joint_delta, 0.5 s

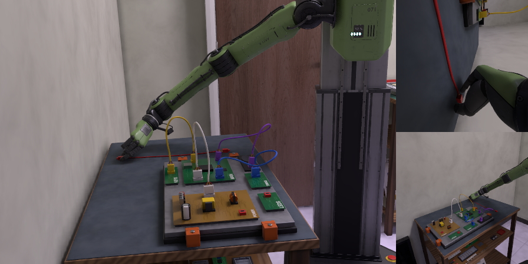R joints -19 61 32 28 10, 258 -799 793, 20 -75 -64, 96 26 -1, 18, tips 15 24 125, 15 70 125, 6 43 74, -10 40 66. Torso joints 711. Base. Camera 1606 -217 1271, -94 -22 -27, -21 98 -5

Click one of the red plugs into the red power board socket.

R498501501501502490t500507500i500494500m500500500r500500500 B500500500
